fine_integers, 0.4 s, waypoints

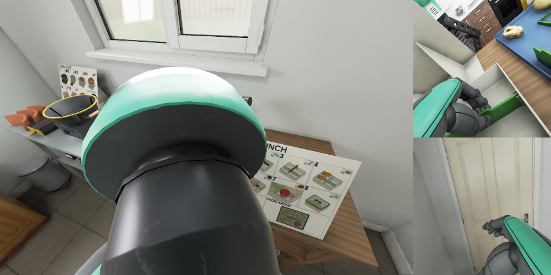R 471 -162 1376, 67 44 -60, 69 -65 30, 96, tips 15 -12 123, 21 106 124, 4 106 125, -13 107 122, -28 104 102. L 252 575 914, -5 -7 -100, 52 85 -9, 2, tips 16 -39 125, 24 -55 125, 6 -55 126, -10 -43 56, -22 -42 51. Base. Head 79 44. Camera 21 80 1460, 13 71 -70, 98 -19 -1
47137,-16194,137593,-24234,-12620,-13615,9600,1494,-1202,12307,2112,10564,12424,394,10632,12533,-1255,10667,12163,-2815,10435,10223,25152,57527,91365,-8465,-29903,1315,180,1583,-3852,12480,2417,-5534,12541,581,-5530,12609,-987,-4290,5616,-2183,-4185,5127,0,0,0,13763,7677

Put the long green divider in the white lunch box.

47181,-16144,137597,-24236,-12622,-13612,9600,1492,-1200,12307,2112,10562,12425,393,10631,12533,-1256,10666,12164,-2815,10434,10224,25162,57559,91226,-8456,-29901,1314,1573,1576,-2898,12474,2400,-6489,12521,583,-6485,12581,-987,-4190,5816,-2183,-3985,5327,12,-4,-1,13760,7677
